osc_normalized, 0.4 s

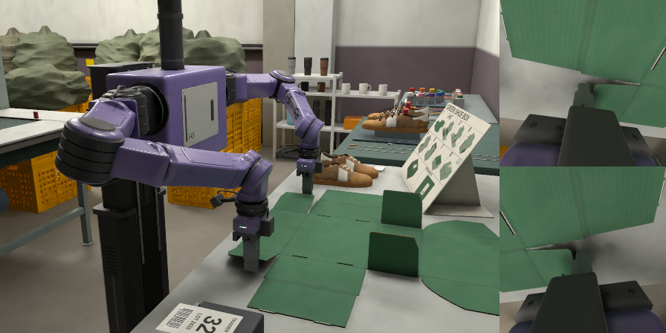R 364 -235 22, 0 0 -100, 2 -100 0, 0. L 359 250 20, 0 0 -100, 1 -100 0, 0. Base. Camera 700 -1085 508, -36 89 -28, 93 37 -1

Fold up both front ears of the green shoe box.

[0.000, 0.198, 0.259, 0.372, 0.004, -0.002, 1.00, 0.002, -0.197, 0.255, -0.372, -0.010, -0.002, 1.00, 0.000, 0.000, 0.000]
